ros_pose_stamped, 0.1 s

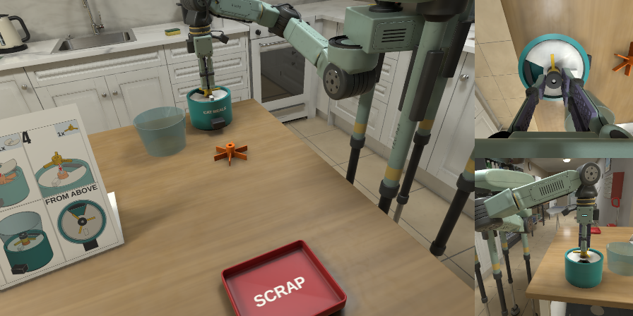R 651 -115 147, 0 0 -100, -25 97 0, 27. Base. Camera 536 840 481, 3 -83 -56, -100 1 -7
pose: {position: {x: 0.6514, y: -0.1152, z: 0.1470}, orientation: {x: -0.126, y: 0.992, z: 0.002, w: 0.001}}
gripper: {position: 0.0273}
base: {forward: 0.0000, left: 0.0000, turn_left: 0.000}

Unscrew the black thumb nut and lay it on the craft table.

gripper: {position: 0.0375}
base: {forward: 0.0000, left: 0.0001, turn_left: 0.000}
